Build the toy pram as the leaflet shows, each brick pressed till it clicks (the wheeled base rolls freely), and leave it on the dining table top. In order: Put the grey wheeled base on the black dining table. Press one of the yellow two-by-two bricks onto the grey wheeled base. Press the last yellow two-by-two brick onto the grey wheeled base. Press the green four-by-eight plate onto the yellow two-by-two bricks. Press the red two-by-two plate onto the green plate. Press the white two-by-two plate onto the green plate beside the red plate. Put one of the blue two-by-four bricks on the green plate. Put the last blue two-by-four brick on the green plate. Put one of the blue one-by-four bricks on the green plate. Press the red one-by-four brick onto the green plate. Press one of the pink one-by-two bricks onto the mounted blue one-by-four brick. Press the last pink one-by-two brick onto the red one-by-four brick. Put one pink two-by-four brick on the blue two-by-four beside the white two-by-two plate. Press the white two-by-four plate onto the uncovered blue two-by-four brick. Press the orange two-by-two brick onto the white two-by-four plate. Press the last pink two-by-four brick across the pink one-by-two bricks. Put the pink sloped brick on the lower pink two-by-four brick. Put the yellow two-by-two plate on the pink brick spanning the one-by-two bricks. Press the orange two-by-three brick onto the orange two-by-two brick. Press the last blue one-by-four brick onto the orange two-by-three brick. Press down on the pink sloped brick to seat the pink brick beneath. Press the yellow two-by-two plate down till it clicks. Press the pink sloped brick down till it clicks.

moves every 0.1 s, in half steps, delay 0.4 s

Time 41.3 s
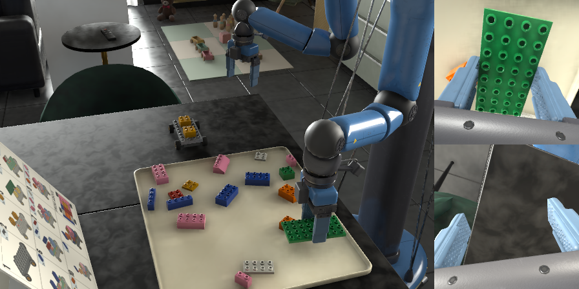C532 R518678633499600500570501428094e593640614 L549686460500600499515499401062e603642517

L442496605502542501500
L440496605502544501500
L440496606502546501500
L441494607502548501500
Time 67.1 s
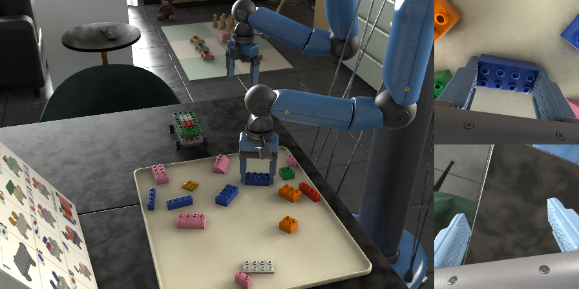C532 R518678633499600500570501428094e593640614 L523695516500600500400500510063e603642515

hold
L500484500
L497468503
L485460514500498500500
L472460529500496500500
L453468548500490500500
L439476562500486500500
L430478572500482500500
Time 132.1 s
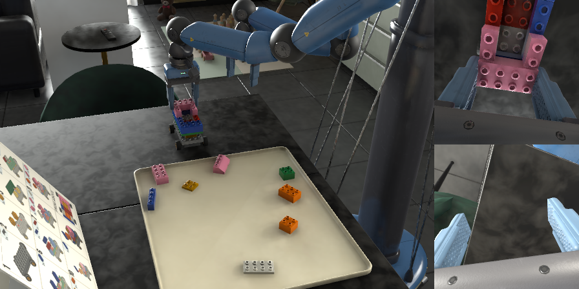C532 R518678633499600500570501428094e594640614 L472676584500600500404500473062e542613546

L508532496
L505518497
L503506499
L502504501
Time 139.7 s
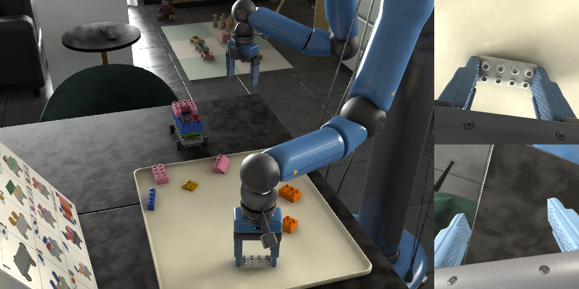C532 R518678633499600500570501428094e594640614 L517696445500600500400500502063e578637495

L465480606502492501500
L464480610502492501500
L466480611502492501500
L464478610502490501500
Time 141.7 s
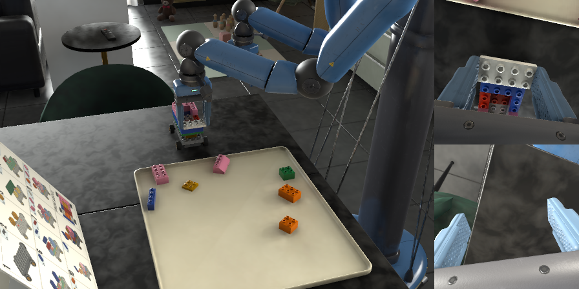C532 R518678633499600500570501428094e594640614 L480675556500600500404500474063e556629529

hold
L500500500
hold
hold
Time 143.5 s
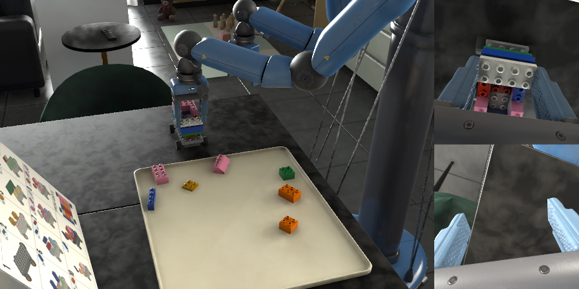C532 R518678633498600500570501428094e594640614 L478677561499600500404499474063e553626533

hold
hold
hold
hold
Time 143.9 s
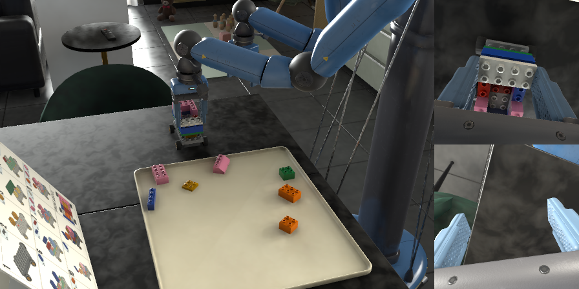C532 R518679633499600500570501428094e594640614 L478677561499600500404499474063e553626533

hold
L503500499
L503492497
L500490500
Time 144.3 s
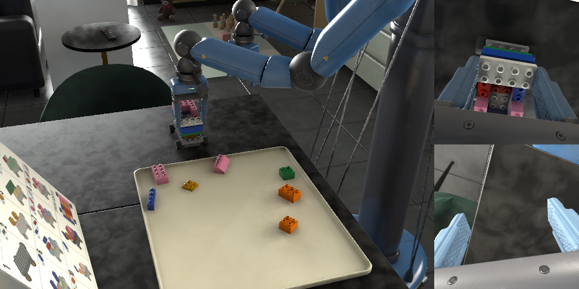C532 R518678633499600500570501428094e593640614 L478677561499600500404499474063e553626533

hold
hold
L500500500
hold
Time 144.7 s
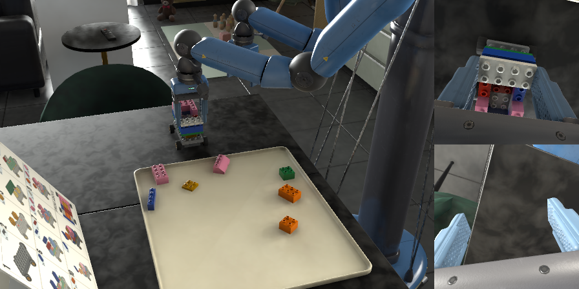C532 R518678633499600500570501428094e593640614 L479677561500600500404500474063e553626533

hold
L500502500
L500504500
L500508500
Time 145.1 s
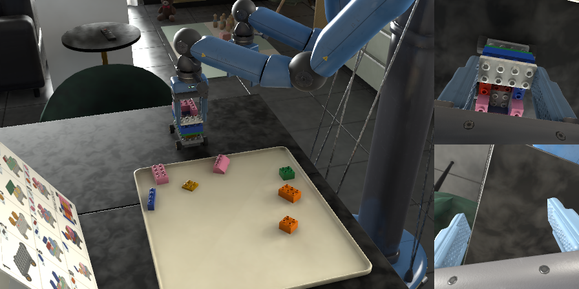C532 R518678633499600500570501428094e593640614 L479676561500600500404500474063e553626533

L503510499
L503514499
L505522497
L508530496
L509538497
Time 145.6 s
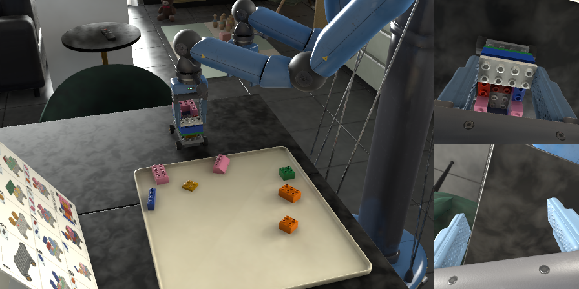C532 R518678633499600500570501428094e593640614 L478677561500600500404500474063e553626533

L509540497
L508538496
L505524497
L503512499
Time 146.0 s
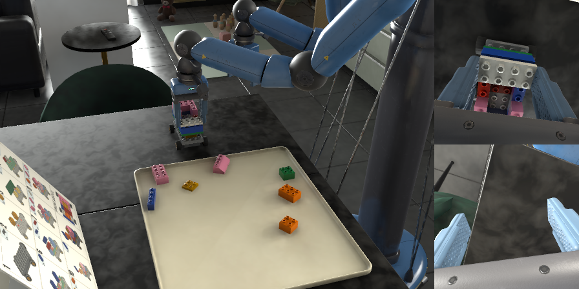C532 R518678633498600500570501428094e594640614 L478677561499600500404499474063e553626533

L502510501
hold
hold
hold
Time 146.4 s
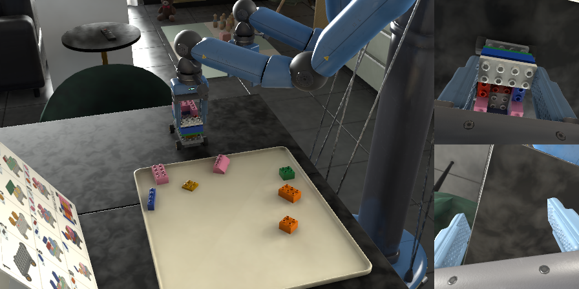C532 R518678633499600500570501428094e594640614 L478677561499600500404499474063e553626533

hold
hold
hold
L503500499
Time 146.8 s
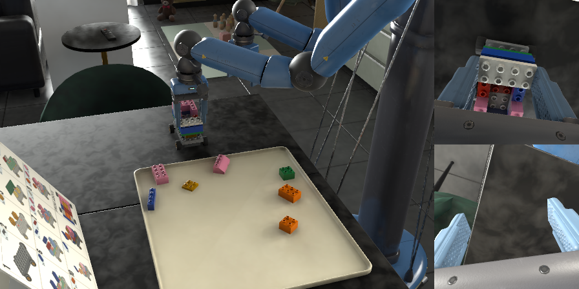C532 R518678633499600500570501428094e593640614 L478677562499600500404499474063e553626533

L503492499
L500490500
hold
hold
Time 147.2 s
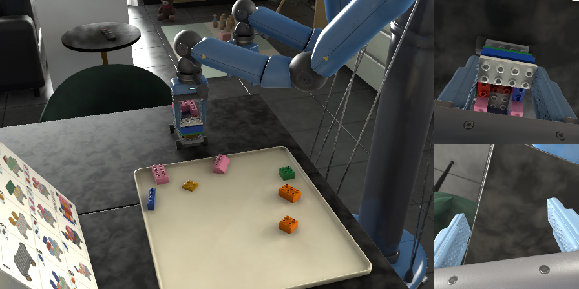C532 R518678633499600500570501428094e593640614 L478677561499600500404499474063e553626533

hold
hold
L500502500
L501506498
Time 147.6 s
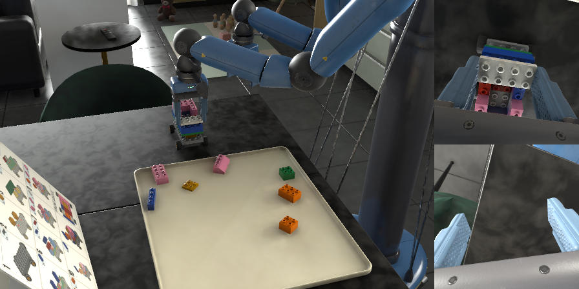C532 R518678633499600500570501428094e593640614 L479676561500600500404500474063e553626533

L501508498
L501508498
L503514499
L504520499
L507528498501502498500
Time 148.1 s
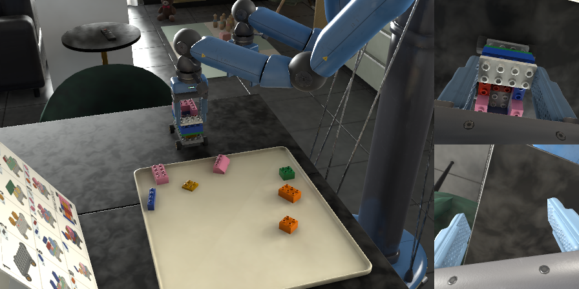C532 R518678633499600500570501428094e593640614 L479677561500600500404500474063e553626533

L508536496
hold
hold
L504516499
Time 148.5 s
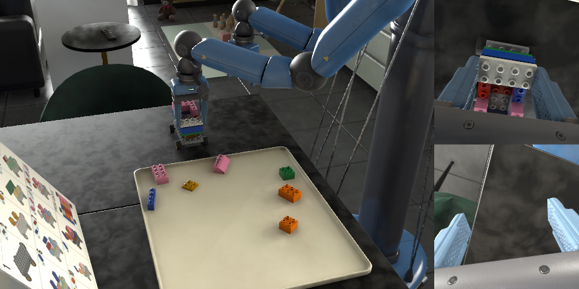C532 R518678633499600500570501428094e593640614 L478678561499600500404499473063e553626533

L502504501
L502502501
hold
L503500499
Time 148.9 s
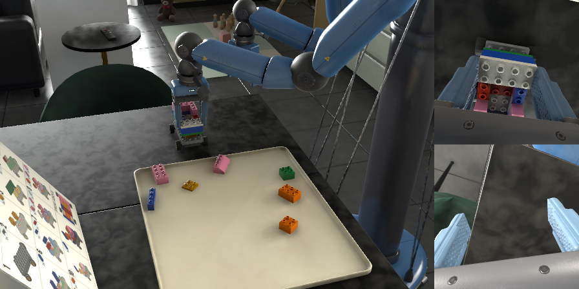C532 R518678633499600500570501428094e594640614 L479678561499600500404499474063e553626533

hold
hold
hold
L502502501501500498510
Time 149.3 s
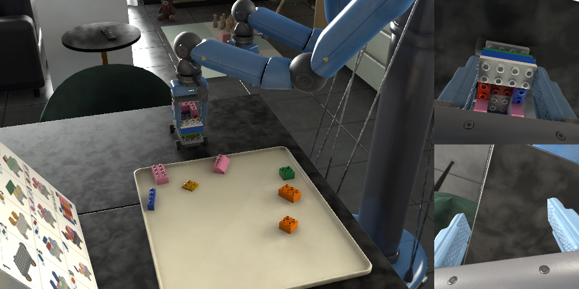C532 R518678633499600500570501428094e593640614 L478678561499600501403500474063e553626533

L502500501499500497509
hold
hold
hold
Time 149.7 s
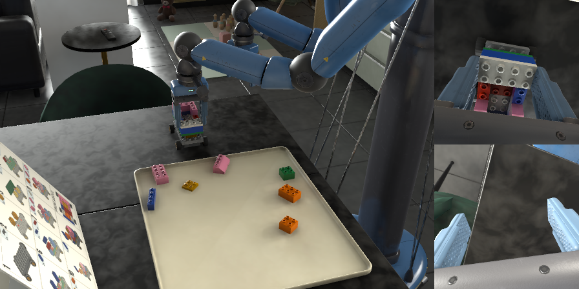C532 R518678633499600500570501428094e593640614 L478678561499600500403500474063e553626533

L500500500
hold
hold
hold
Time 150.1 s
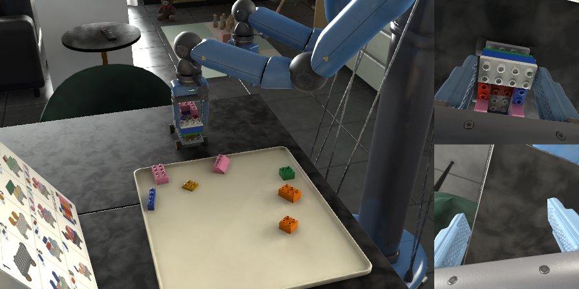C532 R518678633499600500570501428094e593640614 L479679561500600500404500474073e553626533

hold
L500490500
L501480498
L508468488
L520462473500496500474
L538478443500492500500
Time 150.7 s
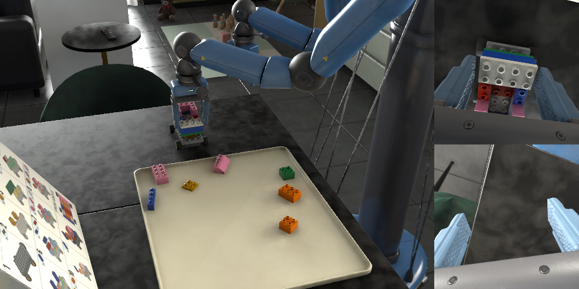C532 R518678633499600500570501428094e594640614 L479679561501600500403500474072e553626533

L555502417500488500500
L566514404500484500500
L566514402500482500500
L566514402499480502500
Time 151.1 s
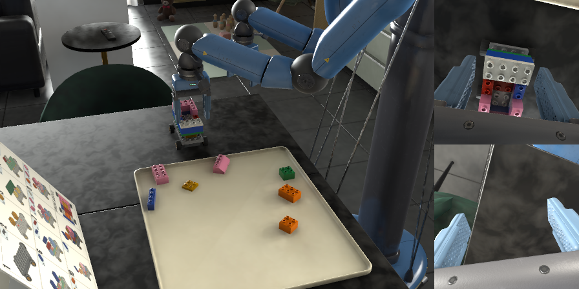C532 R518678633499600500570501428094e593640614 L481672558500600500404500473072e555627532

L564514401499478502500
L564514401500478500500
L566516402500476500500
L566516402499476497500
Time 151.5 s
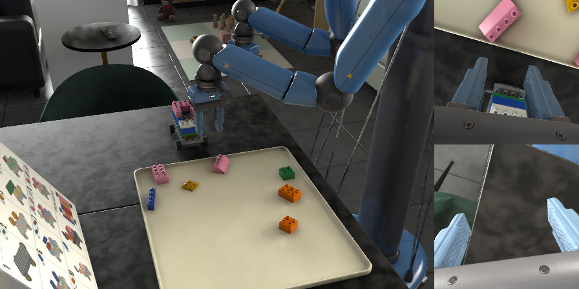C532 R518678633499600500570501428094e593640614 L494674539500600501407500462046e569636522

L566514402497476497500
L567514400499476497500
L566514402499478497500
L564514401498480499500
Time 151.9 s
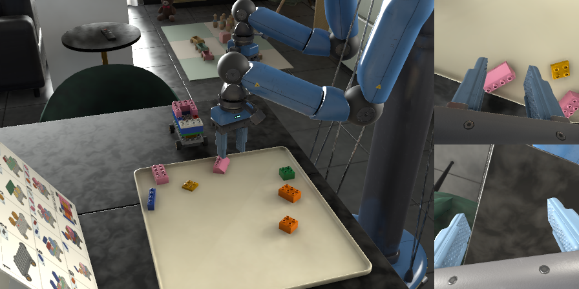C532 R518678633499600500570501428094e593640614 L508677517498600501415499447046e585641515

L564514403498482499500
L559514412498486499500
L550512424498488499500
L536508442498492499500
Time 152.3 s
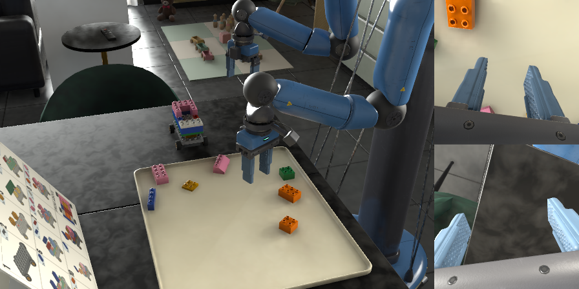C532 R518678633499600500570501428094e593640614 L523680496500600501426500433046e597642514

L523506463498496499500
L511504480
hold
hold
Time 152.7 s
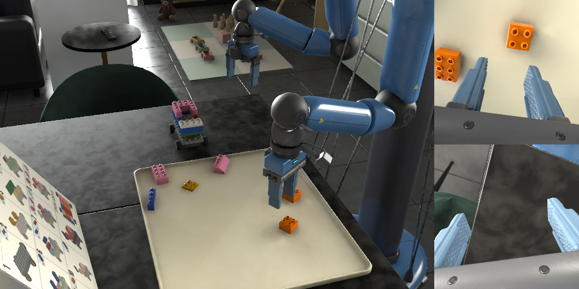C532 R518678633499600500570501428094e593640614 L535682477499600501434500425046e603642516

hold
hold
L498514499
L498530499501498498500
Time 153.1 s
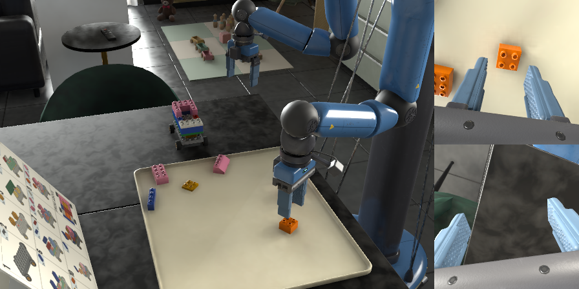C532 R518678633499600500570501428094e593640614 L538683472500600500435500424046e603642516

L498542499
L498546499
L500538500
L500526500500500500460
L501514498500500500460
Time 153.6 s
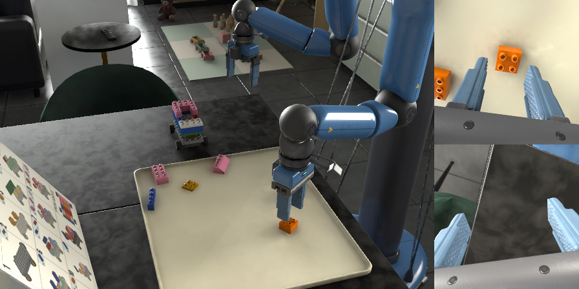C532 R518678633499600500570501428094e594640614 L538686472500600500436500423046e603642516

L501506498499500502460
L498500499499500502463
hold
L500500500
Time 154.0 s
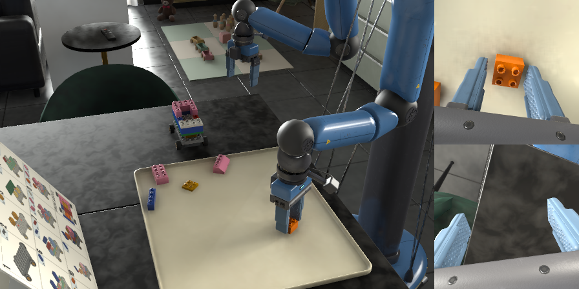C532 R518678633499600500570501428094e593640614 L538695472501600500436501423046e604642516

hold
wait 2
L492496512500502500500
L482492528500504500500
L472488541500506500500
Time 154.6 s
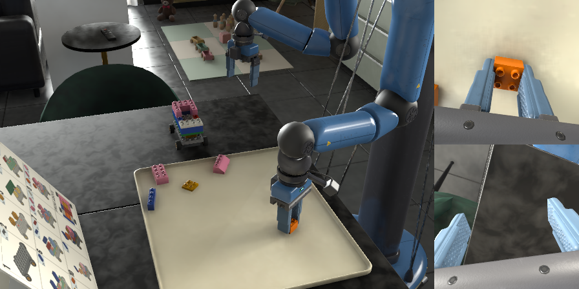C532 R518678633499600500570501428094e594640614 L538695472500600500436500423030e604642516

L466484552500508500500
L457480566500510500500
L450476576502512501500
L443474584502516501500
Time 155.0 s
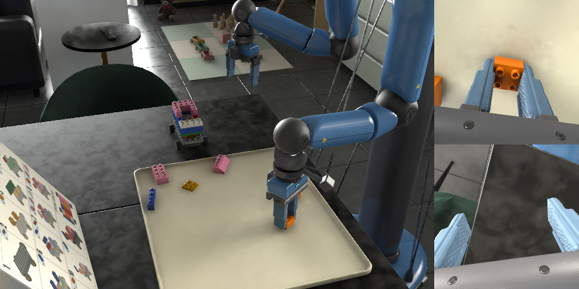C532 R518678633499600500570501428094e593640614 L535694476500600500435500424030e604642516

L439472589502520501500
L440472592502522501500
L440472594502522501500
L438472593502524501500
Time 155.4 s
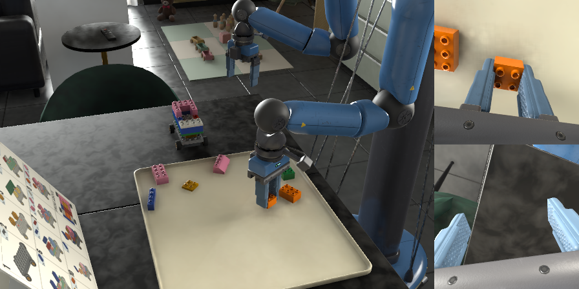C532 R518678633499600500570501428094e594640614 L525690491500600500428500430030e601642515

L438470593502524501500
L438470591500522500500
L438472593500522500500
L438472593502522501500
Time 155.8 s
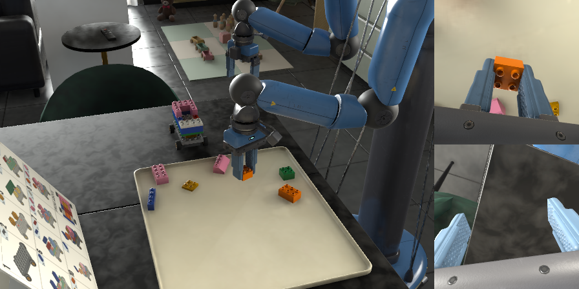C532 R518678633499600500570501428094e594640614 L512684511500600500418500443030e592642514

L440470592502520501500
L441470590502518501500
L442472586502516501500
L446476579502514501500
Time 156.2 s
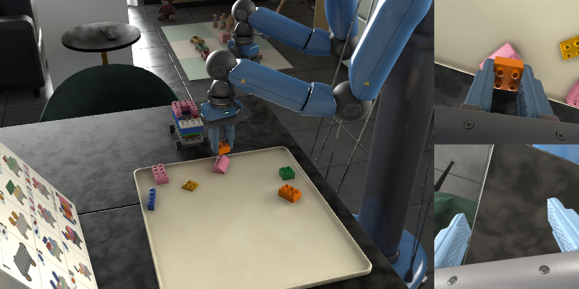C532 R518678633499600500570501428094e594640614 L499678531500600499409500458030e577639518

L454480569500510500500
L466494552
L477508537
L487516519
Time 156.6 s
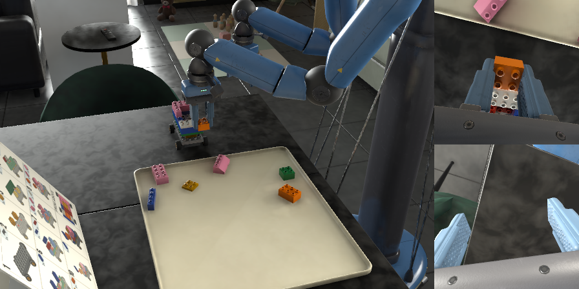C532 R518678633499600500570501428094e594640614 L486672550500600500405500470030e561632526

L496516505
L500510500
hold
hold
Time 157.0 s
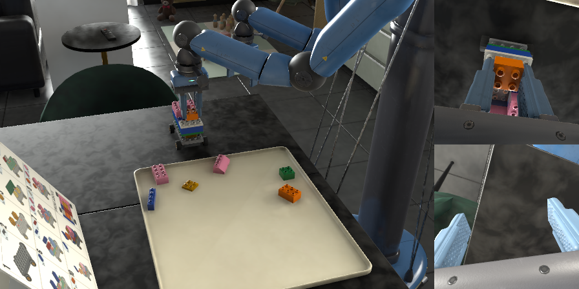C532 R518678633499600500570501428094e594640614 L479671561501600500404500473030e553626533

L502502501
L502506501
L500508500
L500508500
L503510499
